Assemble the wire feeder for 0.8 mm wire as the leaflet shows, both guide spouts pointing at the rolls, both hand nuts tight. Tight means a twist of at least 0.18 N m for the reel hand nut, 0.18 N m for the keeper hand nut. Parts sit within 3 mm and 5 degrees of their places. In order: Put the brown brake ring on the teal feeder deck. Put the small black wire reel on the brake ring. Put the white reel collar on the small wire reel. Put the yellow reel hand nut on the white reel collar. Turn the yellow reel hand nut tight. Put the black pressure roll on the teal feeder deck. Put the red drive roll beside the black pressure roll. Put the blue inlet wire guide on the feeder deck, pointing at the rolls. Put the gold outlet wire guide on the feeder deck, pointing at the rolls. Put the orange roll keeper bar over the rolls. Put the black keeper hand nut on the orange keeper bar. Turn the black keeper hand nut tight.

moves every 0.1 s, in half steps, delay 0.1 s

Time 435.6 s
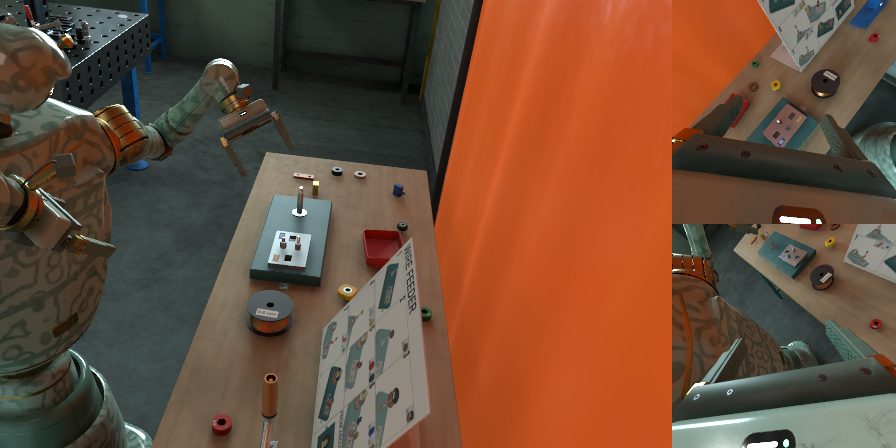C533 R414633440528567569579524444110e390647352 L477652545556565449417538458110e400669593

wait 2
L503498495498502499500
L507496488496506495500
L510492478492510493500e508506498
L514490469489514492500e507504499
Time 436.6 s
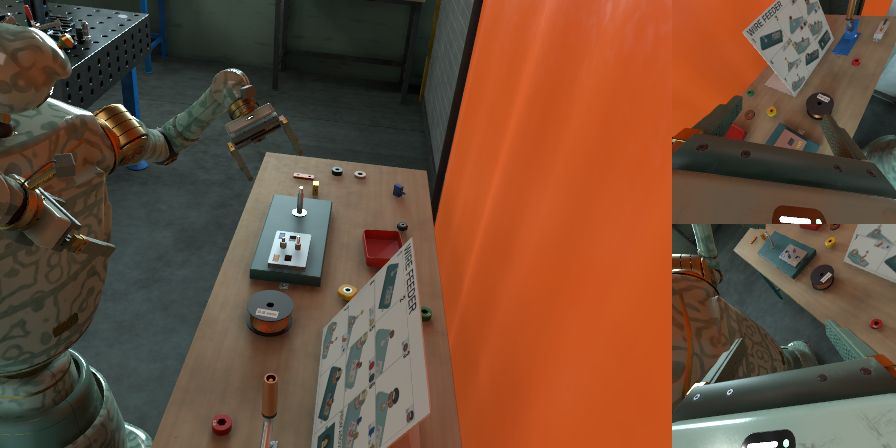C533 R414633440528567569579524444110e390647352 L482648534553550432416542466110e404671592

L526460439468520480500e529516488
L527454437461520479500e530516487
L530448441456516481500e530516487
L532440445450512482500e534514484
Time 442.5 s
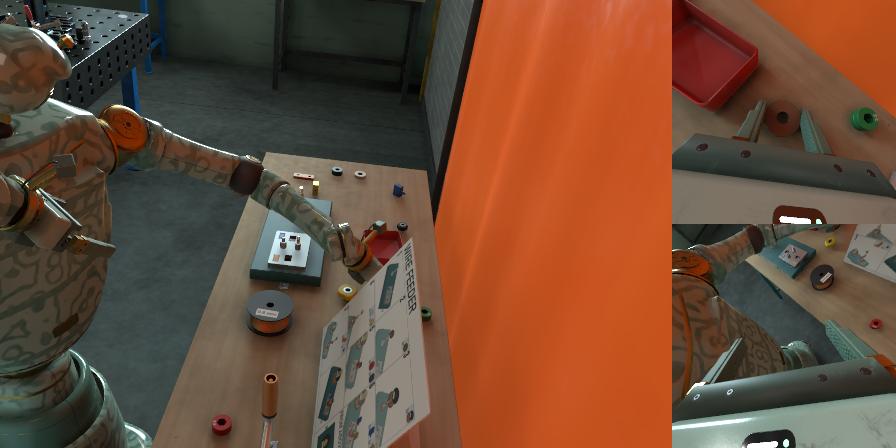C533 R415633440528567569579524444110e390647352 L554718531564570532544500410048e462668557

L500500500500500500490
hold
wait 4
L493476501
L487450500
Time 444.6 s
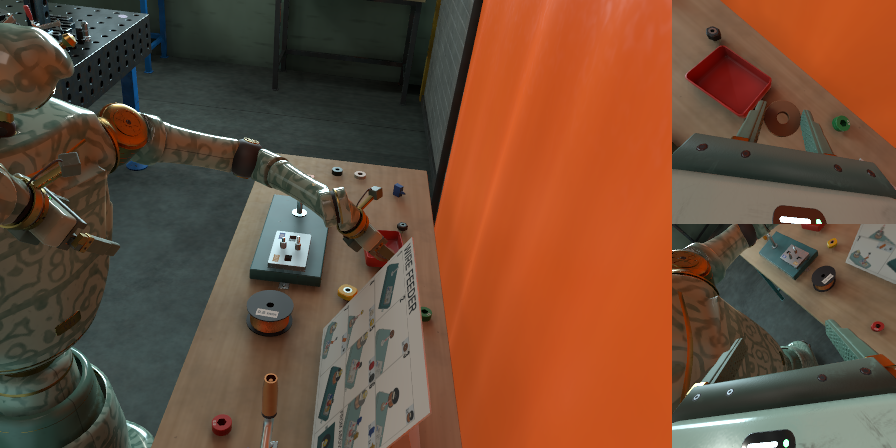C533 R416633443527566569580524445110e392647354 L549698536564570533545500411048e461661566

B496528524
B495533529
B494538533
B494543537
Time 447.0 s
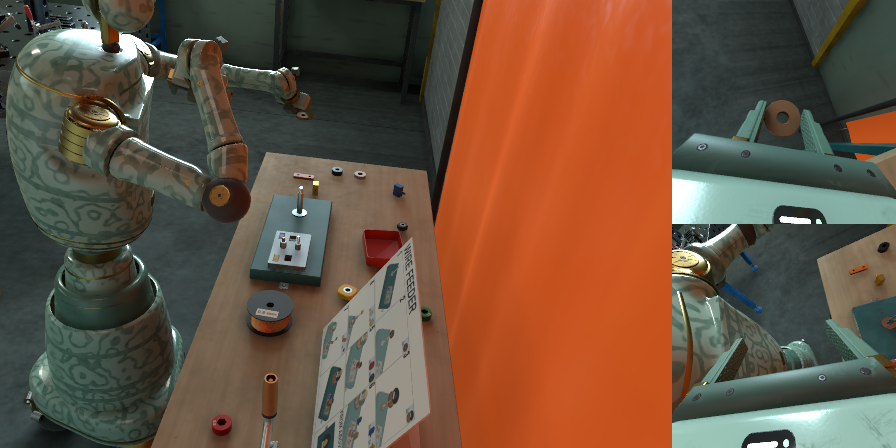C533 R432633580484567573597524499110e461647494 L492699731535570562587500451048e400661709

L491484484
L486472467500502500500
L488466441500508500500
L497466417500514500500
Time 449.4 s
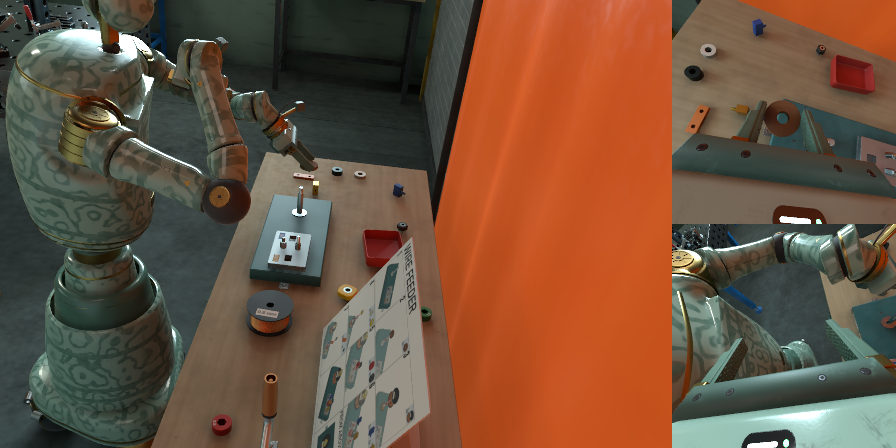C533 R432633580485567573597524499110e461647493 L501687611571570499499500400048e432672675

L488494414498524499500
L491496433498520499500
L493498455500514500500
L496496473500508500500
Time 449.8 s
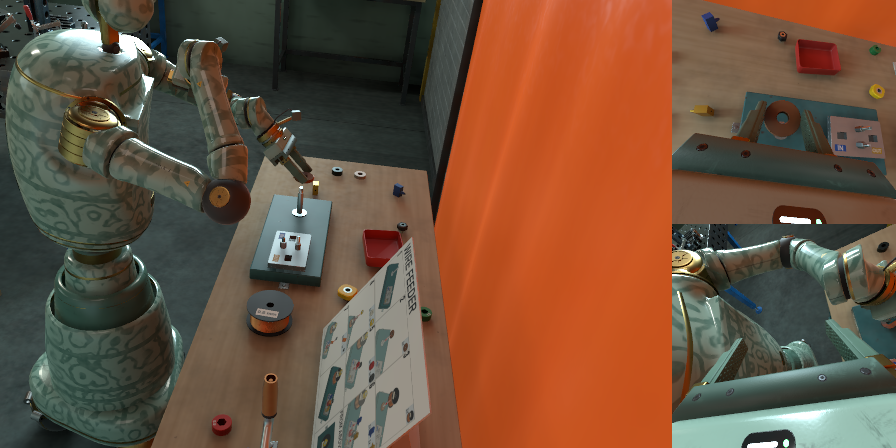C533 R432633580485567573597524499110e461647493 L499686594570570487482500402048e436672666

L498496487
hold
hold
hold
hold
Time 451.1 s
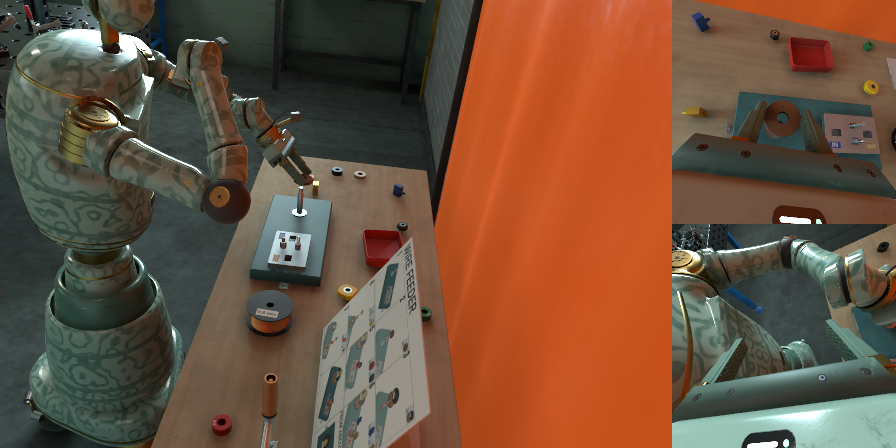C533 R432633580485567573597524499110e461647493 L498686592570570486480500402048e437671664

L495530502
L497528501
L497524501
L497524501
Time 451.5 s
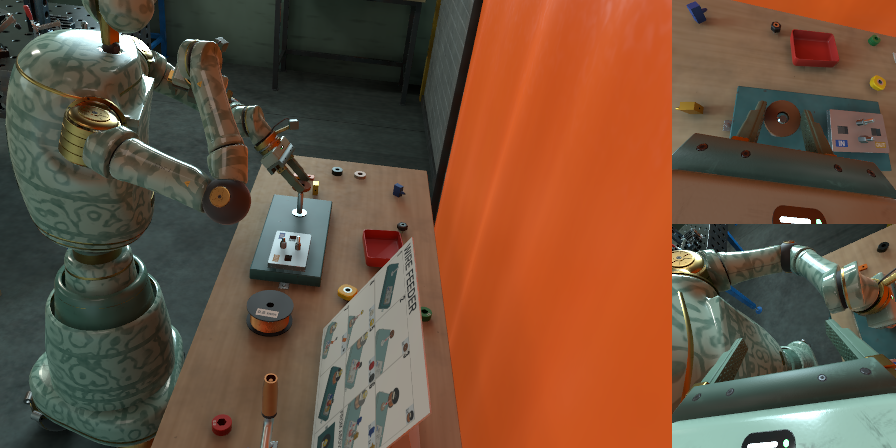C533 R432633580485567573597524499110e461647493 L497692592570570486480500402048e435675665

L500526500
L500532500
L499542502
L499546502
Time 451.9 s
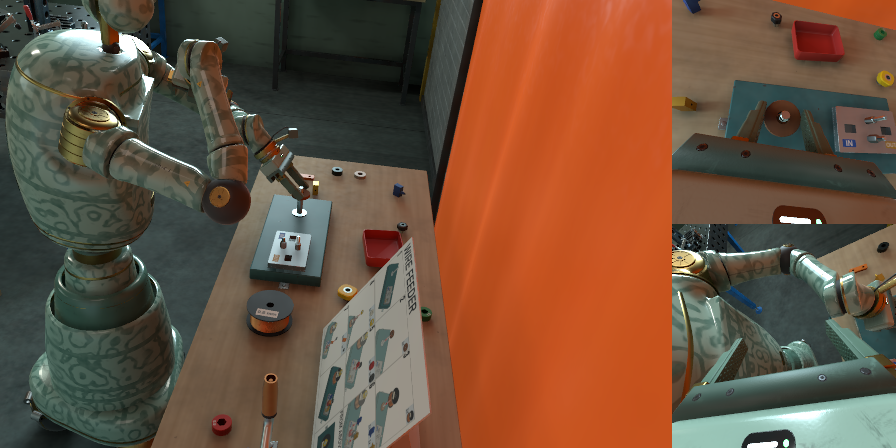C533 R432633580485567573597524499110e461647493 L497698592570570486480500402048e433677665

L499544502
L499540502
L499530502
L499518502
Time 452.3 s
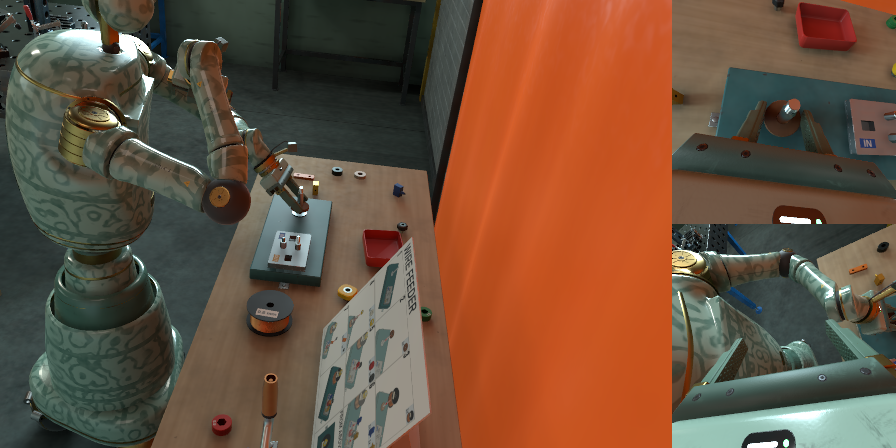C533 R432633580485567573597524499110e461647493 L497708592570570486480500402048e430680666

L499508502
hold
hold
L499504502501500503520
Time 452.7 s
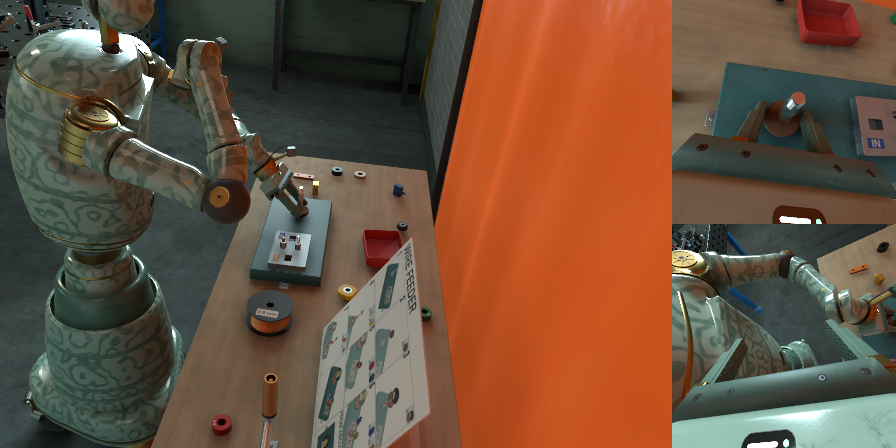C533 R432633580485567573597524499110e461647493 L497710592570570486480500402048e430681666

hold
hold
hold
L498492499
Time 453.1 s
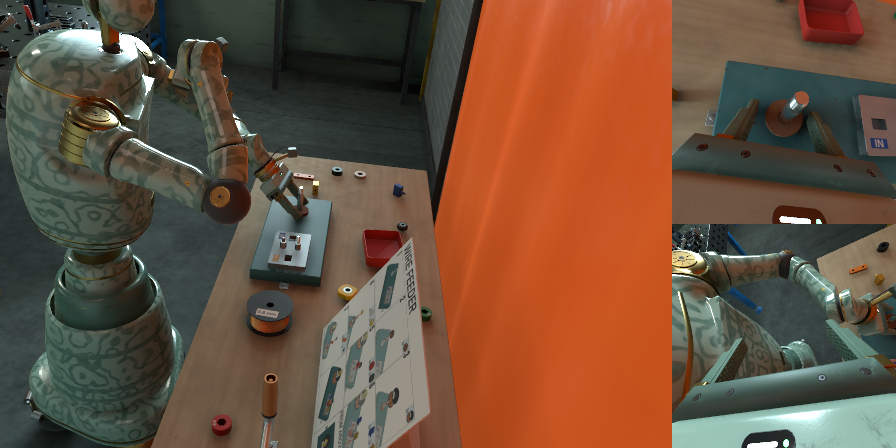C533 R432633580484567573597524499110e461647494 L497711593569571486480501402068e430681666

L498474499
L498452499
L500426500
L502408505501498498500
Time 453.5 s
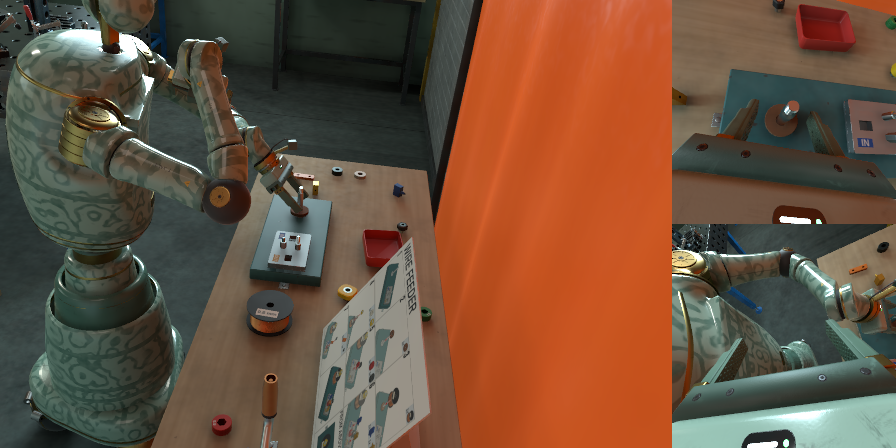C533 R432633580485567573597524499110e461647494 L497704592569571486480500402068e431680666

L507408524499494497500
L516418545499492497500
L525444571500488496500
L531472590500482496497
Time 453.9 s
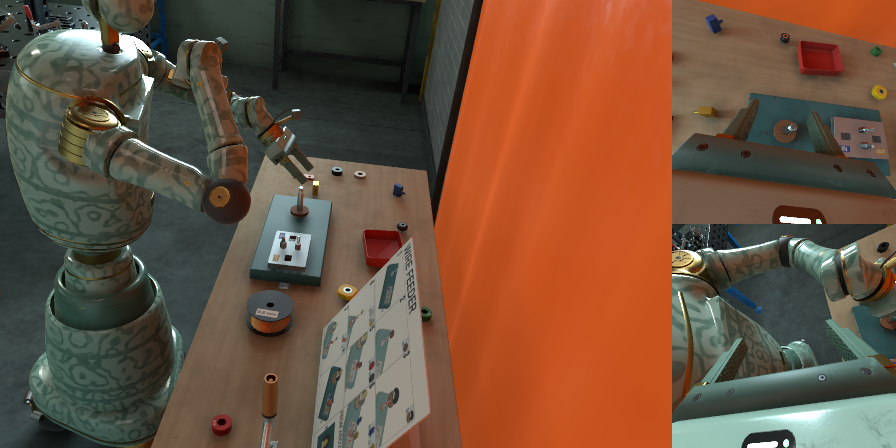C533 R432633580485567573597524499110e461647493 L500685599572569489484500401068e435672668

L534494598500480496500e473498549
L532506601501480494500
L526512603499480493500
L521512604499480493500
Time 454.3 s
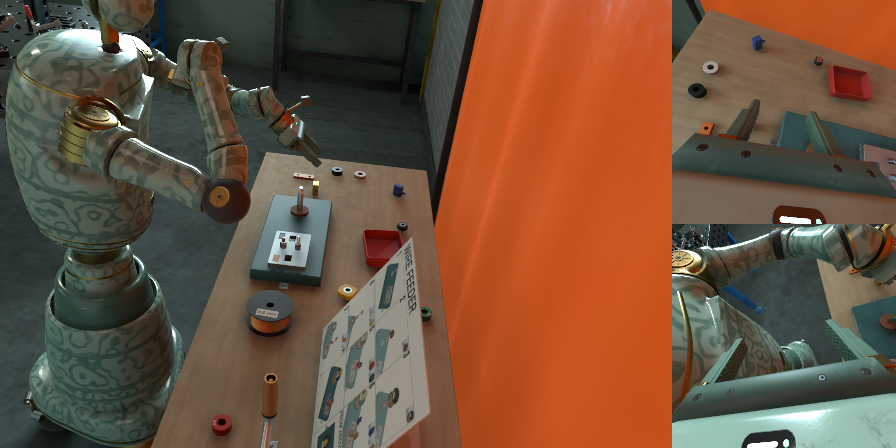C533 R432633580485567573597524499110e461647493 L507684621575566500499500400065e431670679

L512510604501480494500
L505510605501478494497
L497510606501478494500
L489512605501480494500
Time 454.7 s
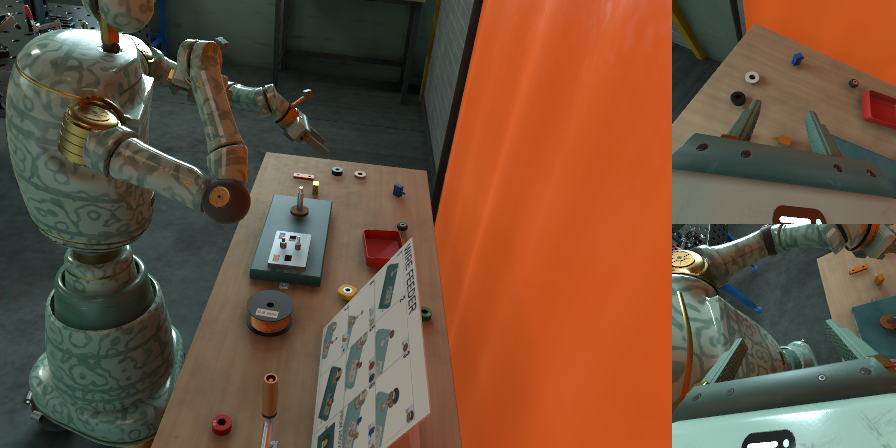C533 R432633580485567573597524499110e461647493 L510687645577562512515500401062e422669690

L482510604503480495500
L479510602503480495500
L477508597503482495500
L478506591503484495500
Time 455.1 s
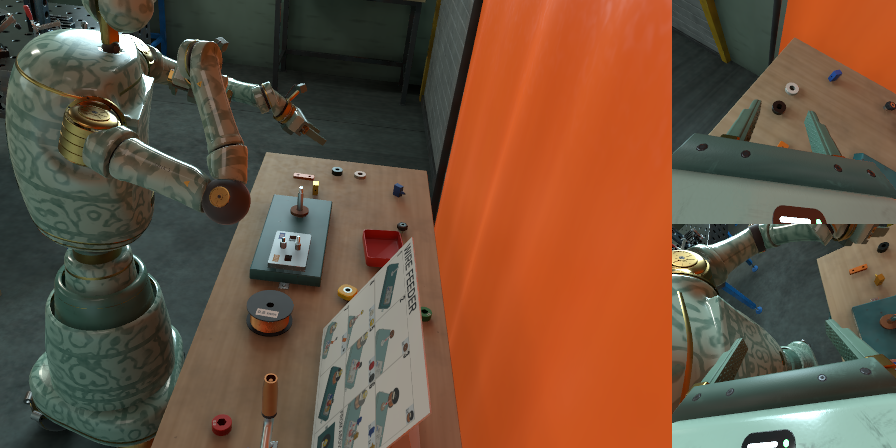C533 R432633580484567573597524499110e461647493 L506689668577559524529500404062e410667700

L483506570502486496500
L488504548501490498500
L494502524501494498500
hold
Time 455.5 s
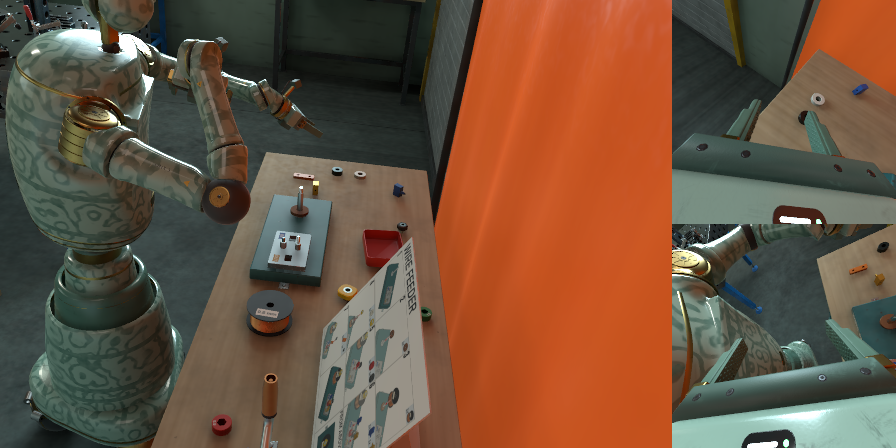C533 R432633580485567573597524499110e461647493 L503690682576557531538500407062e402664706

hold
hold
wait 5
R497498501502498501500
R494498503502496501500e499500497
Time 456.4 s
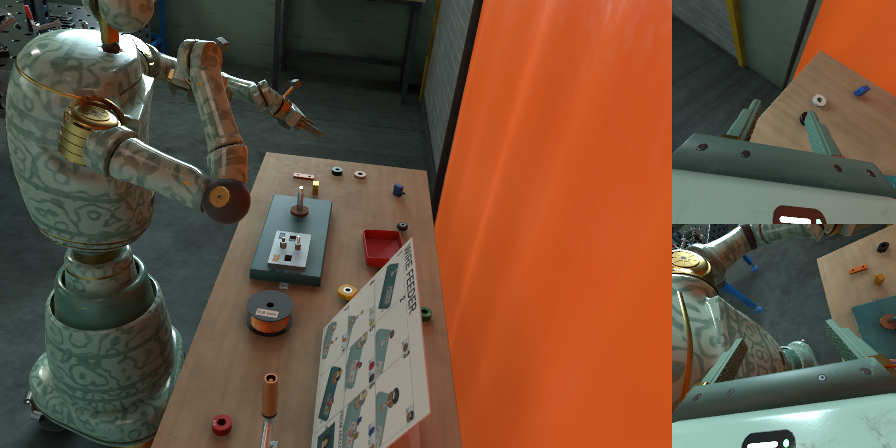C533 R432633580484567573597524499110e461647493 L503691682576557532538500408062e402664706

R490496506504494502500e500498496
R485494508507492504500e498500495
R481492510511490506500e496502491
R478490511512488507500e495502488
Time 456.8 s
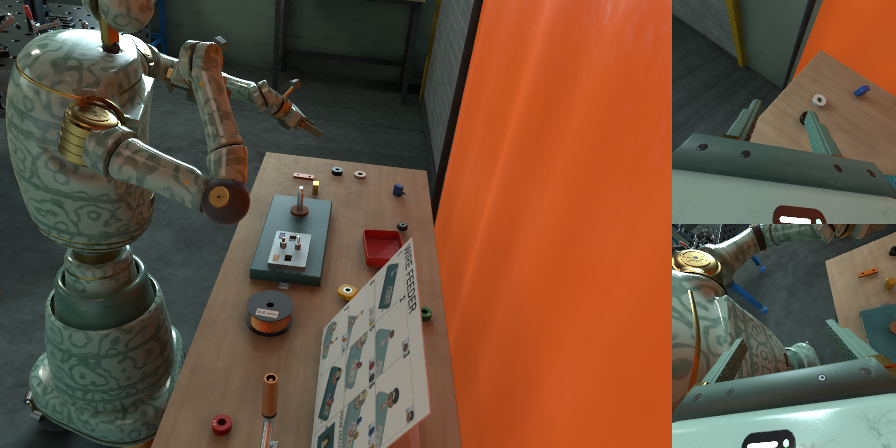C533 R429632581479563575596526505110e460647493 L503691682576557532538500408062e402664706

R474486511513486509500e495502488
R470482513516484513500e495502488
R469476515521484516500e494504485
R470470513524486520500e492504485
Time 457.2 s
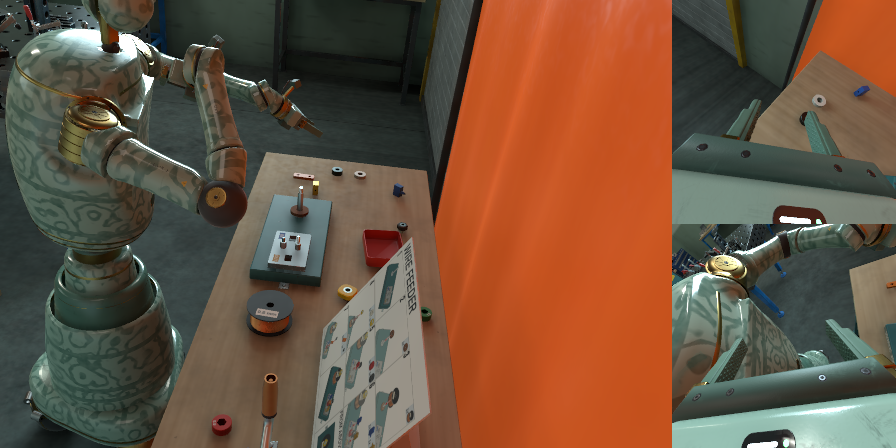C533 R423629584466552578593532519110e459647491 L503691682576557532538500408062e402664706

R473462513524488522500e492502482
R476456514527490526500e491504484
R481450515531492531500e490506481
R492444514533498536500e488506480
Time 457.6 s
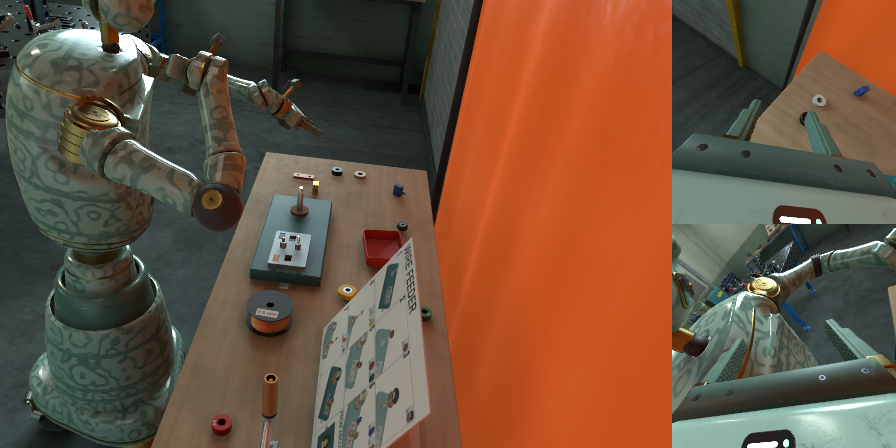C533 R418620588451529582583543534110e458647487 L503690682576556532538500408062e402664706

R507438513532504538500e488504480
R523434512532508542500e488504480
R542436511533516545500e486504476
R565442510531524548500e484504475
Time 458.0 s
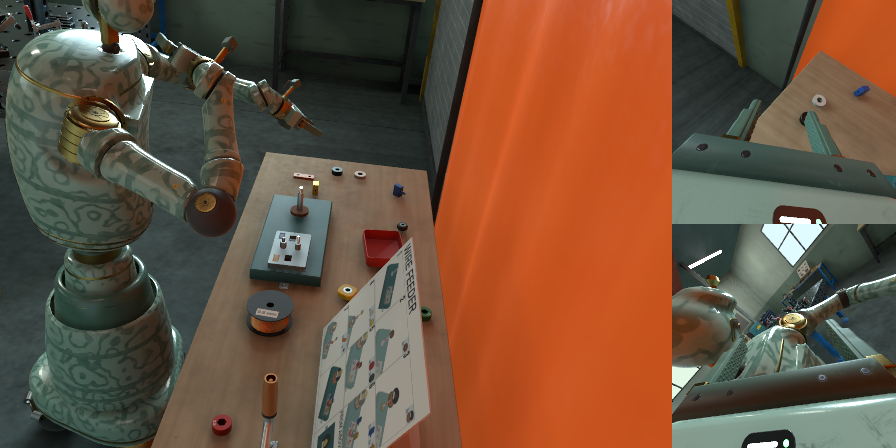C533 R421606590451493587570557544110e455648483 L503690682576556532538500408062e402664706

R585450507530530550500e484504475
R606466505524540552500
R625486500519546553500
R640508489514552553500e483504477
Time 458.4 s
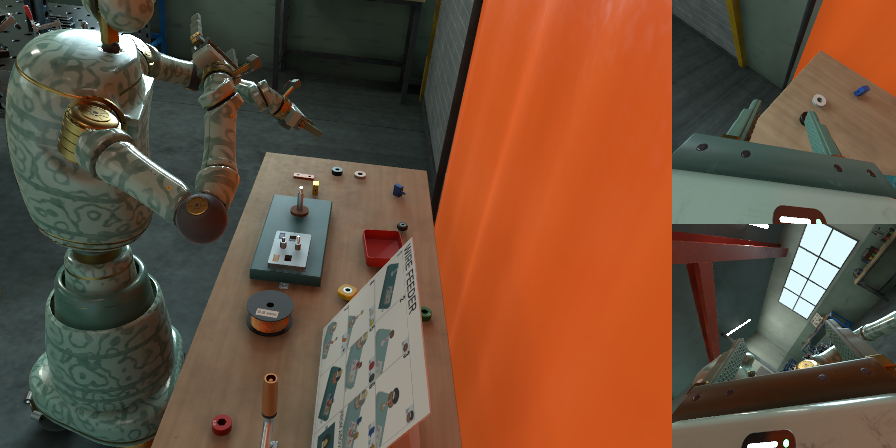C533 R441597592483462591555573540110e452648477 L503691682576557532538500408062e402664706

R650536479505558553500e481502476
R651564468497562551500e481498476
R647588455489566549500e483498477
R635610439481566549500e482498479
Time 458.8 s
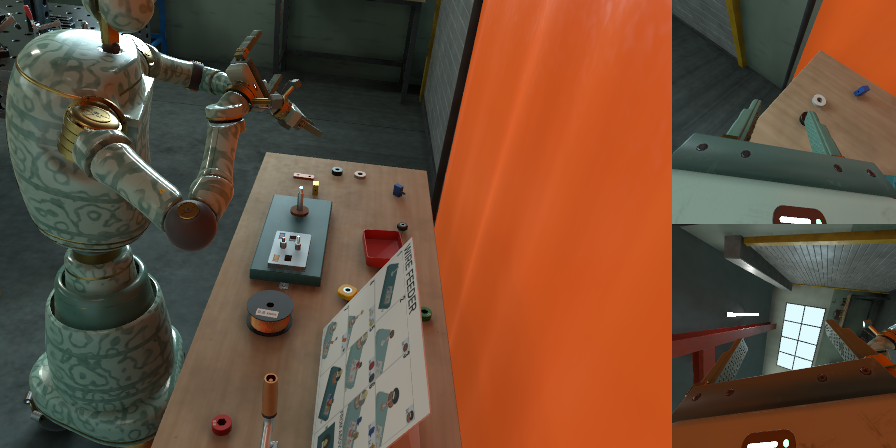C533 R474607587538463585537590522110e448649472 L503691682576557532538500408062e402664706

R619628423474566547500e482498479
R599640410467564544500e481496481
R576648398459562542500
R552646387455558541500
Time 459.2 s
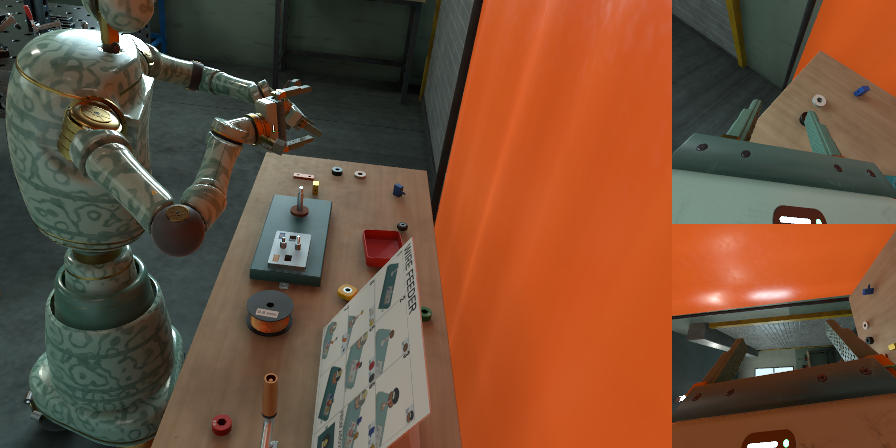C533 R498636569581500559507599490110e444649467 L503690682576556532538500408062e402664706

R528640381451552540500
R508630377448546538500
R490616376444540536500
R476598380445534534500e487492486
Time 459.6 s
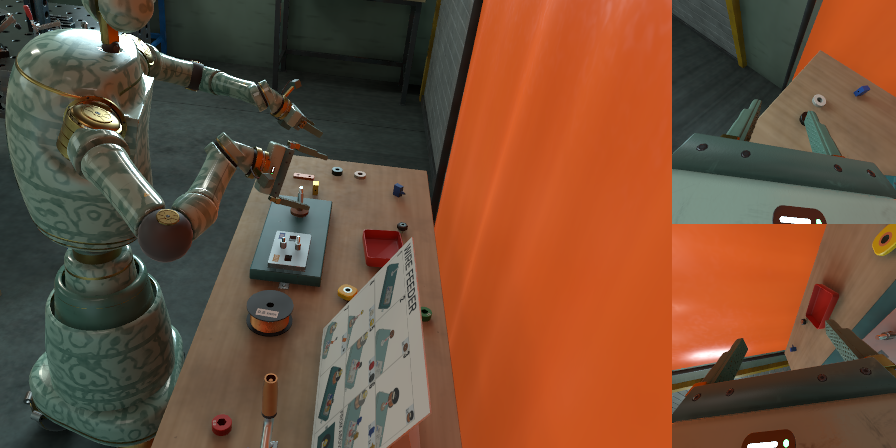C533 R503666543590540519470586459110e439649463 L503691682576557532538500408062e402664706

R466582386446528532500
R461566395449522531500
R458554405452518531500
R458542414453514527500
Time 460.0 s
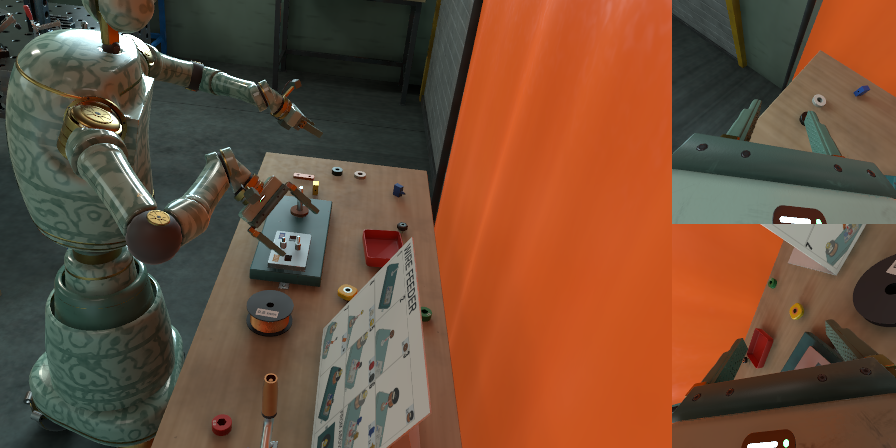C533 R495683519577561482443554438110e435648459 L503691682576557532538500408062e402664706

R461530424457510525500
R465522435463506523500
R469516444468504521500
R473510453472504519500
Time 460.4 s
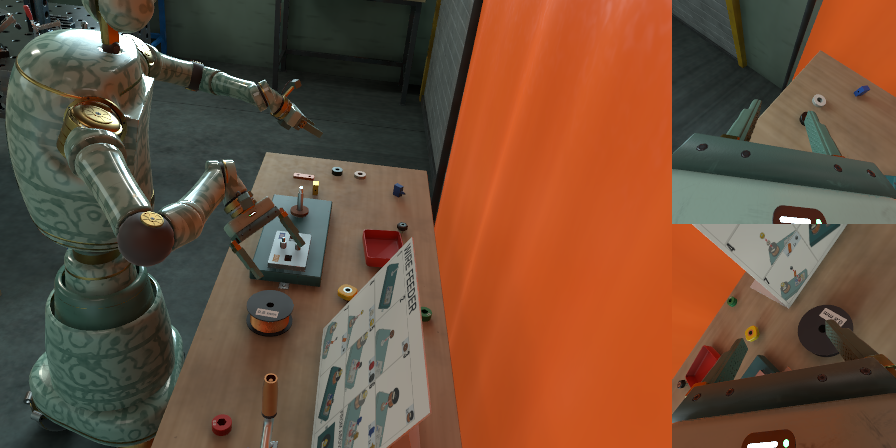C533 R487690503564565458432522430110e432648457 L503691682576557532538500408062e402664706

R479506464476502514500
R483504473483500511500
R488504480486500509500
R493502487493500505500
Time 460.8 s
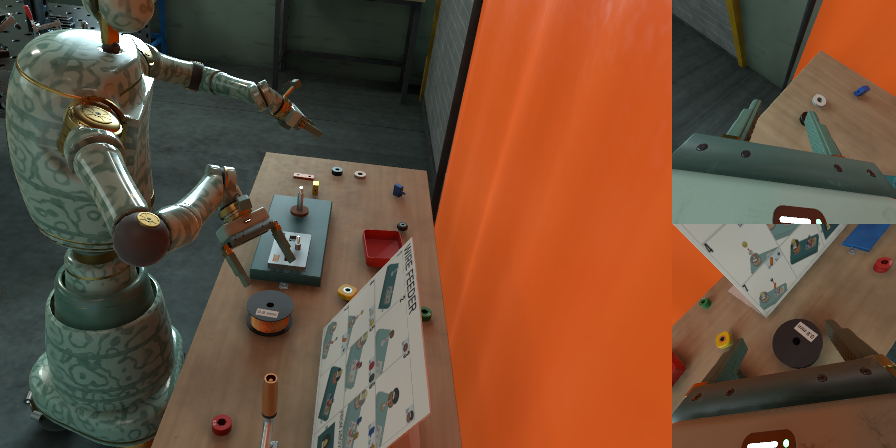C533 R483691496557563448430503428110e431647456 L503691682576557532538500408062e402664706

R496500495496500503500
hold
hold
hold
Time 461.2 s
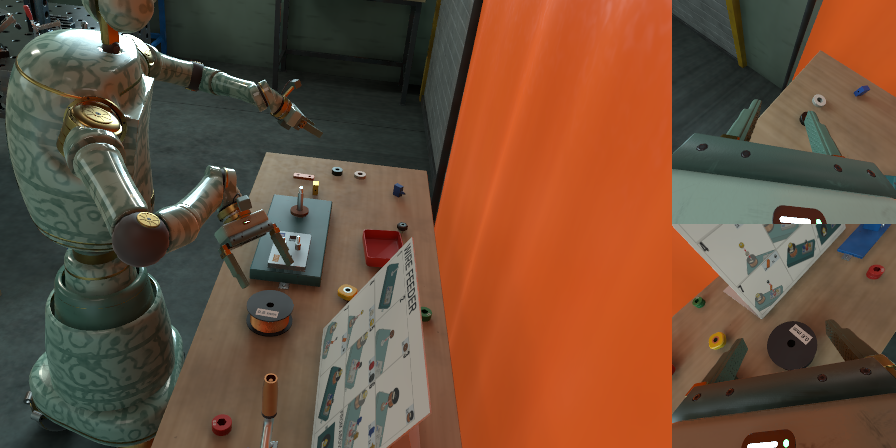C533 R482691495556563446430500428110e431647456 L503691682576557532538500408062e402664706

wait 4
R502514496
R507532490
R510552485
R513562480
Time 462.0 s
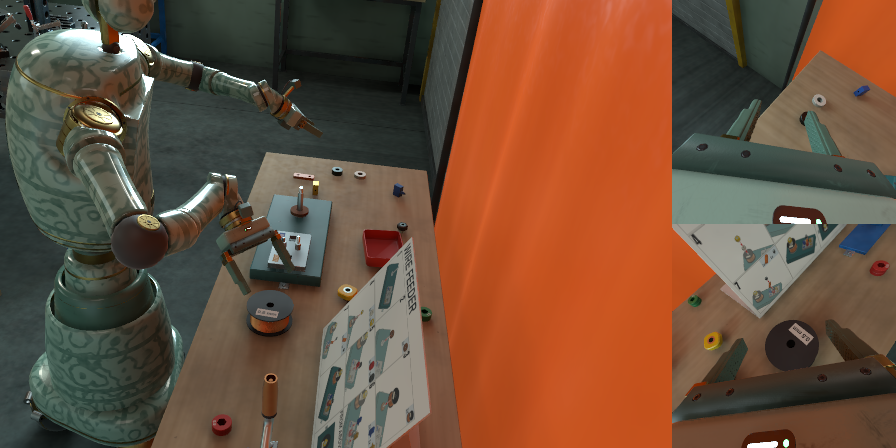C533 R483696493556563446430500428110e430648456 L503691682576557532538500408062e402664706

R512564482
R510560485
R507548492
R501532498
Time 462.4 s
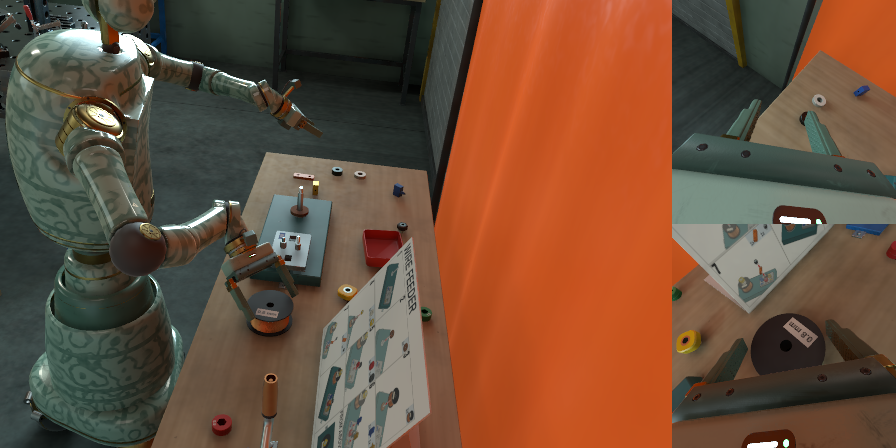C533 R486710490556563445430500429110e429653456 L503691682576557532538500408062e402664706

R497514501
R497504501
hold
R500498500500500500460
